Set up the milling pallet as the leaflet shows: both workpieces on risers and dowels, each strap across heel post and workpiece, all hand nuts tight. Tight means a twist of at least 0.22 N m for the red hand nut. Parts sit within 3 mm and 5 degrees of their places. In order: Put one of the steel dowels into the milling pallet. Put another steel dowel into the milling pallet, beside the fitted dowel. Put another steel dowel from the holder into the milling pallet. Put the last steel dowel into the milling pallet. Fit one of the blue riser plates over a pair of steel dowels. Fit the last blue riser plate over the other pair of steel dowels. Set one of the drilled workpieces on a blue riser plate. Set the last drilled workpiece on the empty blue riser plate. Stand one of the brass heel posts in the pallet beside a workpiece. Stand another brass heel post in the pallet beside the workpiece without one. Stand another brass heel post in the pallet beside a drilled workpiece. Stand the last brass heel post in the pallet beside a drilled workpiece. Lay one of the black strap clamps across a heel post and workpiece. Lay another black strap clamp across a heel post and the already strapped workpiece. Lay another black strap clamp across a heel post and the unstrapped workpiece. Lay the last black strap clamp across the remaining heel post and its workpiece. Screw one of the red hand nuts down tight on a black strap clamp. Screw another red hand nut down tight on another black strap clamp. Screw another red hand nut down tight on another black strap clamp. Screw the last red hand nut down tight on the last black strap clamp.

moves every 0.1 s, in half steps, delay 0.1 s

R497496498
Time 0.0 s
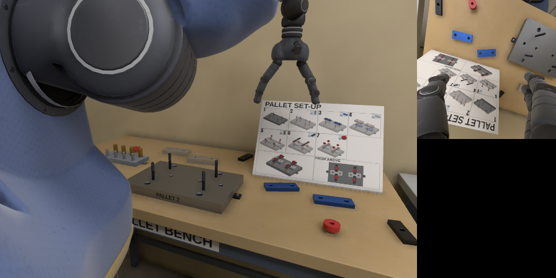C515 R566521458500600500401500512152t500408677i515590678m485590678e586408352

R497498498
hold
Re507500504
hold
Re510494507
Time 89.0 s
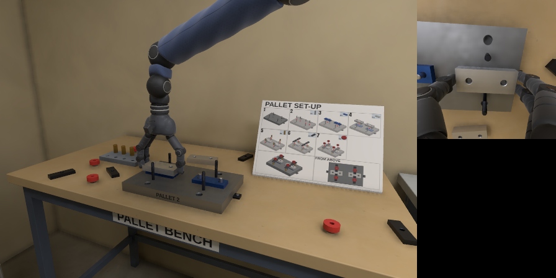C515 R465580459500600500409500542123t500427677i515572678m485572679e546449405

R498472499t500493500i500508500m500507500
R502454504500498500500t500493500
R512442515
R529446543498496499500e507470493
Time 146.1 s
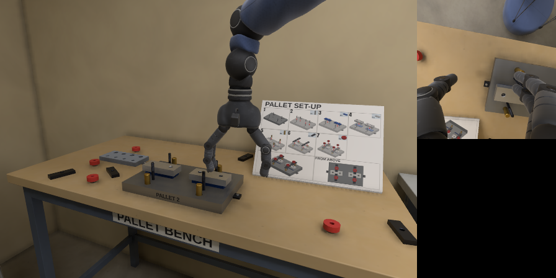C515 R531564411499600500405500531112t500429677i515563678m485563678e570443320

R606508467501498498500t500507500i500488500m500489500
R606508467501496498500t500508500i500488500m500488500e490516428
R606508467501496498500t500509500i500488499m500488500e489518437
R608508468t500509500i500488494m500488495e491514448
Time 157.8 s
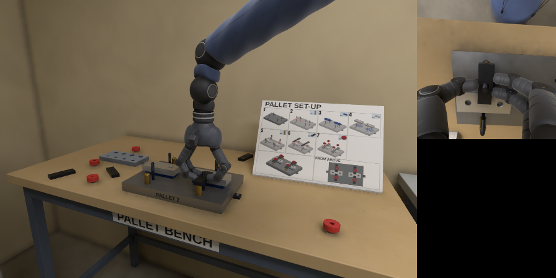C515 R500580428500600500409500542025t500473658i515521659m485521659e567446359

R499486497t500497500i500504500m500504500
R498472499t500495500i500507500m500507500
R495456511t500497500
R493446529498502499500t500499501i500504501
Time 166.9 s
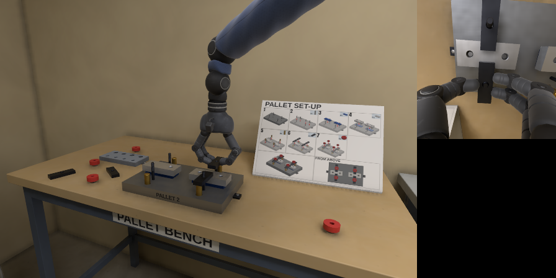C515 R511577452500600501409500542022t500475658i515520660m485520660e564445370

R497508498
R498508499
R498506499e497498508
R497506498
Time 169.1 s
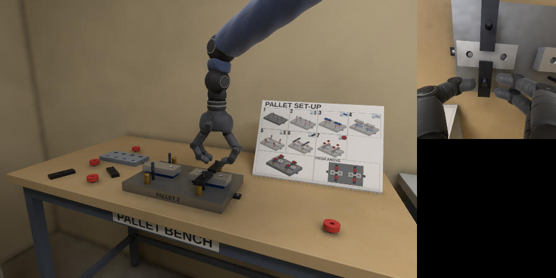C515 R508570452500600502409499543038t500468658i515529660m485529660e564442369

R417448510498506499500t500501500
R398466516498506499500e475488570
R394482516498508499500e469488580
R392494515500508500500e461496584
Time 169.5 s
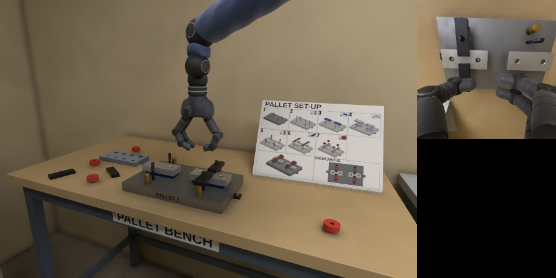C515 R490564456501600501411500546037t500469658i515529660m485529660e559439383

R391502512500508500500
R391506512499506502500
R391508512499506502500e451512585
R390510514500508500500e444512588
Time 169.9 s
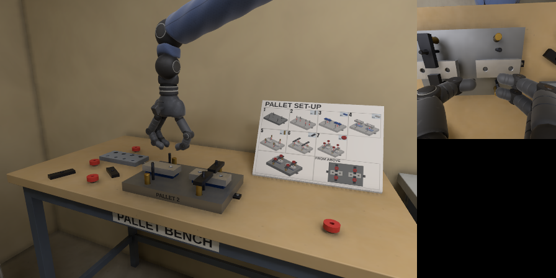C515 R468566459501600500414501551037t500469658i515529660m485529660e549441402

R390510514500508500500e442516584
R390510514500506500500e440520580
R392510515502506501500e434516578
R392510515501508503500
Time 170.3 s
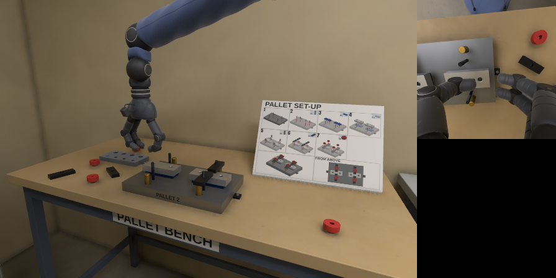C515 R442569463501600501417501556037t500469658i515529660m485529660e534444421

R393512513499508502500e422502578
R393510513500506500500e413482581
R390510514502506501500e410492574
R390510514502508501500e417514563
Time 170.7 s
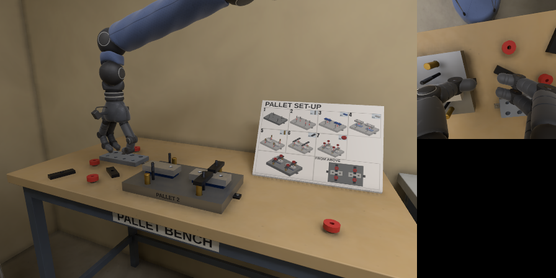C515 R419572466501600500421501561037t500469658i515529660m485529660e515442439

R393510513499508502500e416522557
R393508513499506502500
R393510513502506501500
R392514515502508501500
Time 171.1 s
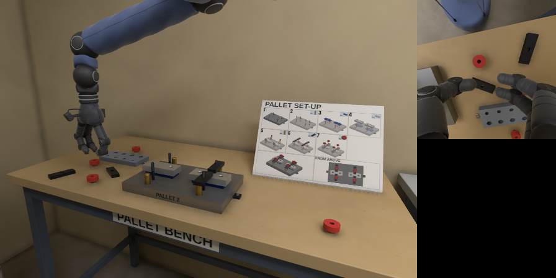C515 R400574469501600500423501564037t500469658i515529660m485529660e496447451

R393516513500508500500e407528542
R399524512500508500500e411526537
R408530511502506501500e422532527
R433540506502506501500e443536517
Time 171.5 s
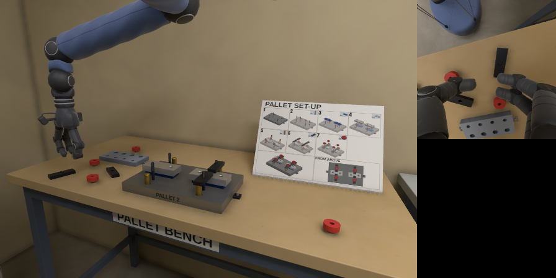C515 R377581473501600499427501569037t500469658i515529660m485529660e476453459

R456538505502506501500e460534510
R477532502
R490522501502502501500
hold
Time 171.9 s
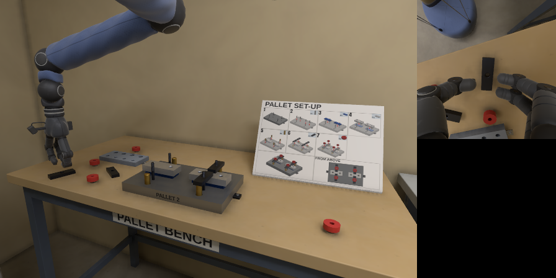C515 R373587473501600500429501571037t500469658i515529660m485529660e470458461

R497502498
hold
hold
hold
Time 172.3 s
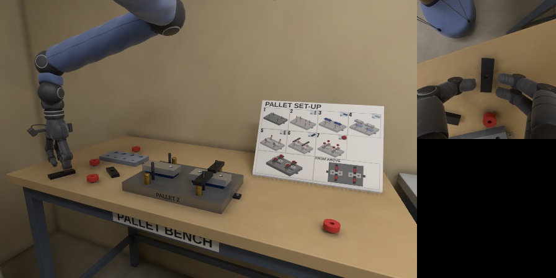C515 R373588473501600500429500571037t500469658i515529660m485529660e469459461

hold
R500498500
hold
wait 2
R493512496
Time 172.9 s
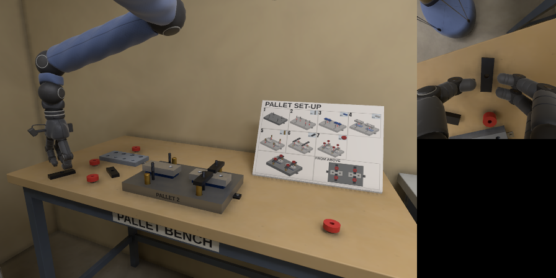C515 R373588474500600500429500571037t500469658i515529660m485529660e470459461

R490526493
R492534494500498500500
R495532497t500504501i500496500m500496500
R498524499t500508501i500493500m500493500
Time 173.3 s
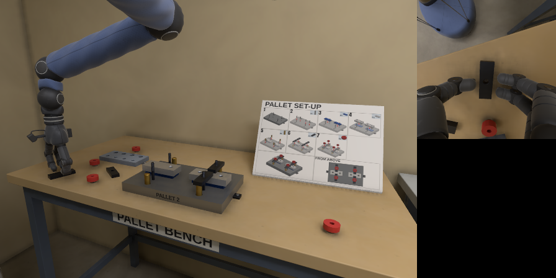C515 R372595473501600500429501570034t500471659i515527660m485527660e468464460

R498512499t500504499i500497499m500497499
Rt500501500i500497500m500497500
R498502496t500497500i500495500m500495500
hold
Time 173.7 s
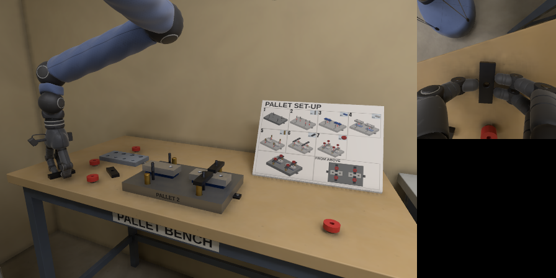C515 R372596473500600500429500570026t500473658i515522660m485522660e468465460

Rt500499500i500499500m500499500
Rt500506497i500498498m500498498
Rt500512495i500494497m500494497
Rt500515493i500491495m500490495
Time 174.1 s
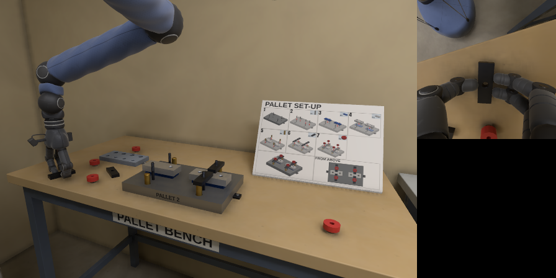C515 R372596473500600500429500570023t500476657i515521659m485521659e468465460

Rt500512495i500491496
Rt500513495i500489496m500489496
R498494499
R499488497
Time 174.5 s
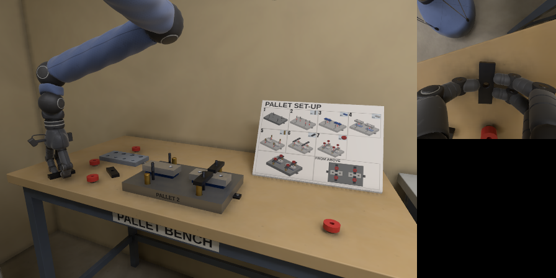C515 R372596473500600500429500570022t500477658i515521659m485521659e468465460

R505472496m500488495e509478501
R514454493500498500500
R537440488500494500500
R561438480500492500500
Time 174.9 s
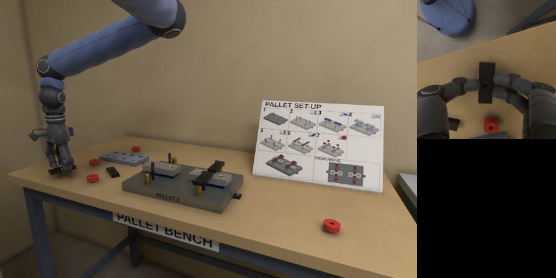C515 R378586471500600500427500568022t500477658i515521660m485521659e473459460

R580446477500492500500e581454475
R591458472498490499500
R595466472498490499500
R596472470498490499500
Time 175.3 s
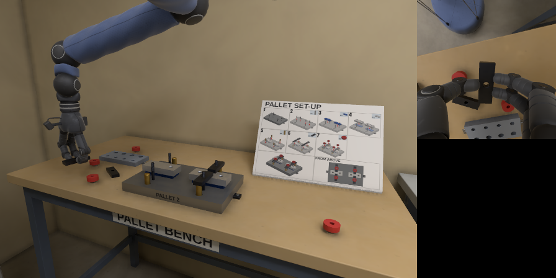C515 R395579466500600500423500564022t500477658i515521660m485521659e492451453

R596474470498490499500e594476449
R596476470499490497500e590474447
R596478470499490497500e588474443
R598478469498490499500e595478433
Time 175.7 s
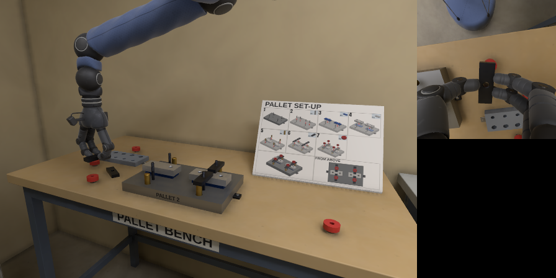C515 R416574460500600500418500558022t500477658i515521660m485521659e511445442

R596476470500490500500
R598476472500490500500e589476424
R596478470498490499500
R596476470498490499500
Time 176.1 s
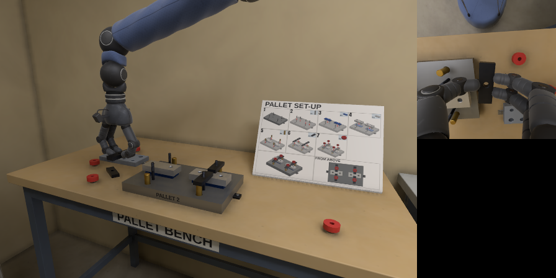C515 R439570453499600500414499550022t500477658i515521660m485521659e530440426

R594480471499490497500
R588486472499490497500e566490419
R573498477498492499500e551496433
R553508482500492500500e538500446
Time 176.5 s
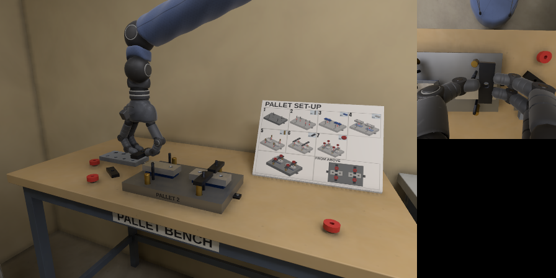C515 R456568448500600500411500545022t500477658i515521660m485521659e544438409

R529516488
R512514496
R501506498499498497500
hold
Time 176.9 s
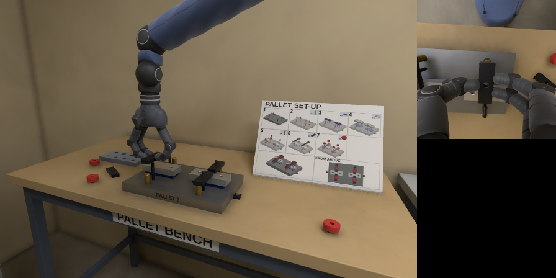C515 R460571447501600500409501542022t500476658i515521660m485521659e547440405

hold
hold
hold
hold
R494500501
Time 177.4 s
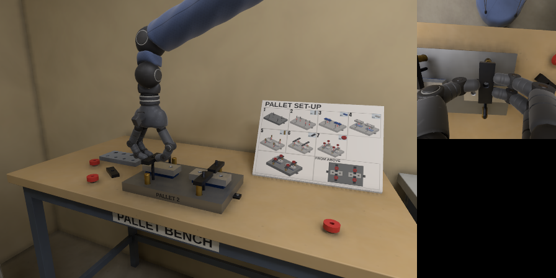C515 R460571447501600500409501542022t500476658i515521660m485521659e547440406

R494502501
R494506501
R496506499
R497508498
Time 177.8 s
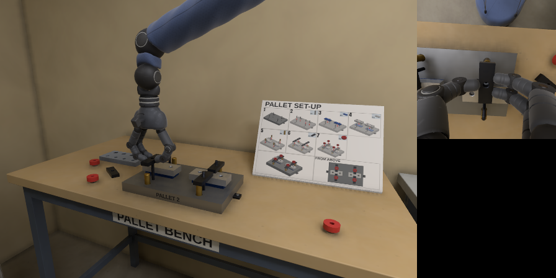C515 R459573447501600500409501542022t500476658i515521660m485521659e546441407

R499506497
R498508499
R497508498
R497508498
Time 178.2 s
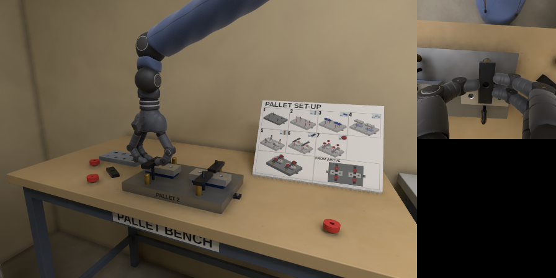C515 R459576447501600500409501542022t500476658i515521660m485521659e546442407

R498506499
R498506499
R497508498
R497508498
